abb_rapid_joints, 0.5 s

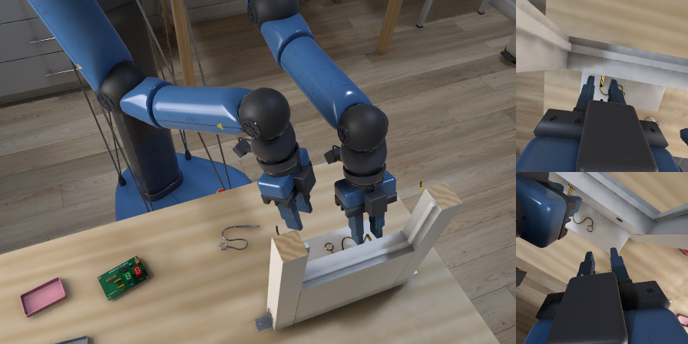R joints -14 22 91 0 -94 -4, 618 -77 193, 33 9 -94, 31 -95 2, 31. L joints -19 42 49 -2 -70 -6, 716 8 149, 35 -9 -93, -40 -91 -6, 28. Torso joints 748. Base. Camera 857 -413 832, -44 43 -79, 69 72 1
T_ROB_R: MoveAbsJ [-14.3,22.5,91.1,0.3,-93.6,-3.9], vmax, fine, tool0;
T_ROB_R: g_MoveTo 31.2;
T_ROB_L: MoveAbsJ [-18.6,42.0,49.3,-1.6,-70.3,-5.6], vmax, fine, tool0;
T_ROB_L: g_MoveTo 28.3;
Set_torso [747.7];
Set_base [0.0,0.0,0.0];

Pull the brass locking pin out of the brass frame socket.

T_ROB_L: MoveAbsJ [-18.5,42.5,47.8,-1.1,-69.4,-5.7], vmax, fine, tool0;
T_ROB_L: g_MoveTo 0.3;
Set_base [-0.1,0.0,0.0];
